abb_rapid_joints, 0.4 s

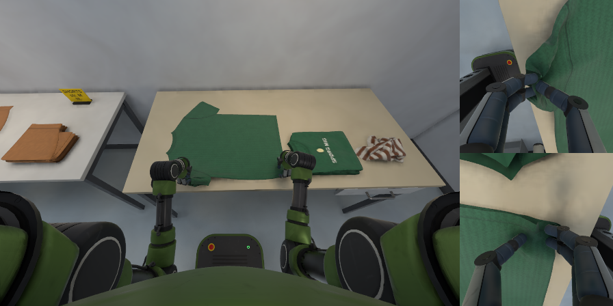R joints 12 -4 111 16 -70 155, 491 -277 819, 0 0 -100, -98 -21 0, 29, tips 0 -24 146, 12 21 146, -12 22 146. L joints 2 -14 130 11 -77 164, 420 208 872, 0 0 -100, 96 -27 0, 0, tips 0 6 142, 12 -6 144, -12 -5 143. Torso joints 614. Base. Head 0 57. Camera 102 0 1606, 54 0 -84, 0 -100 0
T_ROB_R: MoveAbsJ [11.8,-4.4,111.3,16.1,-69.9,155.4], vmax, fine, tool0;
T_ROB_R: g_MoveTo 28.5;
T_ROB_R: Set_thumb [0.0,-24.0,145.7];
T_ROB_R: Set_index [11.5,21.4,146.4];
T_ROB_R: Set_middle [-11.5,21.9,146.5];
T_ROB_L: MoveAbsJ [1.5,-14.2,129.6,11.4,-76.6,164.2], vmax, fine, tool0;
T_ROB_L: g_MoveTo 0.0;
T_ROB_L: Set_thumb [0.0,6.1,141.7];
T_ROB_L: Set_index [11.5,-6.3,143.6];
T_ROB_L: Set_middle [-11.5,-4.6,143.5];
Set_torso [613.9];
Set_base [0.0,0.0,0.0];
Set_head [0.1,57.4];

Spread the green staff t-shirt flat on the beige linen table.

T_ROB_R: MoveAbsJ [12.1,-5.2,112.1,16.3,-70.0,155.1], vmax, fine, tool0;
T_ROB_R: g_MoveTo 41.5;
T_ROB_R: Set_thumb [0.0,-29.1,145.6];
T_ROB_R: Set_index [11.5,31.4,146.4];
T_ROB_R: Set_middle [-11.5,28.2,146.6];
T_ROB_L: Set_thumb [0.0,-14.3,129.4];
T_ROB_L: Set_index [11.5,10.1,135.2];
T_ROB_L: Set_middle [-11.5,10.7,135.3];
Set_base [-0.1,-0.2,0.0];
Set_head [-0.1,57.5];
